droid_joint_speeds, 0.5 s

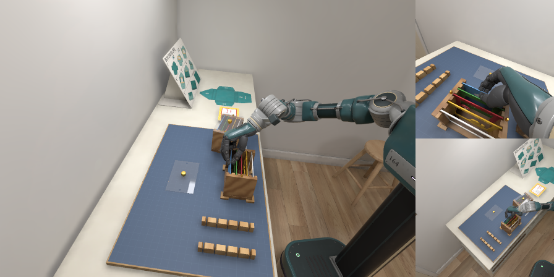R joints 44 49 -34 115 46 -73 62, 584 -146 119, 16 40 -90, 98 -18 10, 0, tips 16 41 124, 24 54 125, 7 52 125, -10 43 56, -22 42 51. Torso joints 621. Base. Camera 772 401 642, -15 -78 -61, -99 13 6

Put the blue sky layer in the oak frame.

[0.04, -0.01, 0.00, -0.02, 0.02, -0.03, -0.01, 0.94, 0.003, -0.020, 0.004, 0.002, 0.014, 0.002, 0.002, 0.017, 0.004, 0.000, 0.000, 0.000, 0.000, 0.000, 0.000, 0.000, 0.000, 0.000, 0.000]
